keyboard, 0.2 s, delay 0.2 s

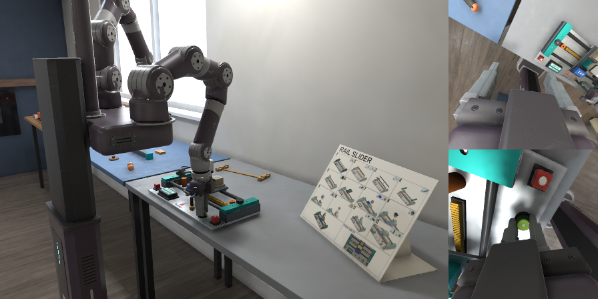R -85 531 1200, 0 100 0, -38 0 -93, 24. L -351 216 1616, 0 100 0, 85 0 -53, 85. Base. Camera 567, 0 24 97, 100 1 0

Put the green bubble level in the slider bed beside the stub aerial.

R> r1 z18
